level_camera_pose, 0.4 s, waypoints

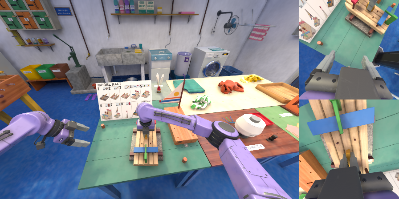R -21 559 338, 0 100 0, -100 0 -1, 10. L -327 470 275, 48 85 24, 46 0 -89, 85. Base. Head -2 39. Camera 655, 0 63 77, 100 0 0
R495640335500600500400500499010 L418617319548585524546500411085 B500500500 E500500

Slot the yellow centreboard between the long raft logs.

R495643335500600500400500499000
